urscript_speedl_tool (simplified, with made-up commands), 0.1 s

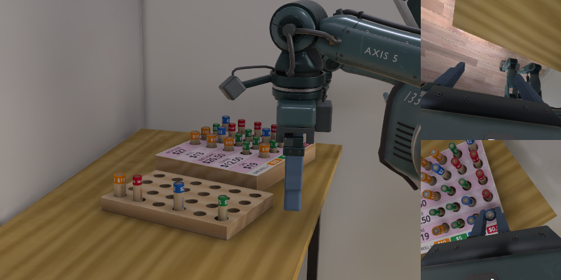R 220 475 1802, -38 87 30, 61 -1 79, 21. L 111 318 873, 0 100 0, 13 0 99, 110. Base. Camera 583, 0 28 96, 100 0 0

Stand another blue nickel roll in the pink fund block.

right: speedl(in_tool([-0.051, 0.001, 0.089, 0.00, 0.00, 0.00]), a=5)
right: rq_move(255)
left: speedl(in_tool([0.000, 0.000, 0.000, 0.00, 0.00, 0.00]), a=5)
left: rq_move(0)
set_base([0.000, 0.000, 0.00])
